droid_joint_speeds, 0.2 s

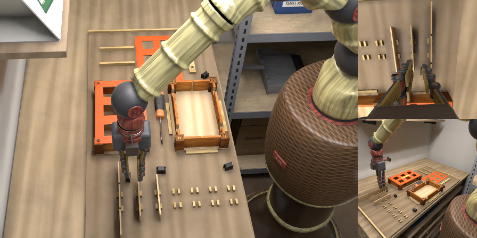R joints 7 29 23 82 0 47 -74, 662 -76 113, -2 0 -100, 92 -39 -2, 20. Torso joints 298. Base. Camera 978 623 1208, -35 -55 -75, -87 48 5

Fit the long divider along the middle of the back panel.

[-0.12, 0.44, -0.12, -0.48, 0.00, 0.16, 0.12, 0.85, 0.000, 0.000, 0.000, 0.00]
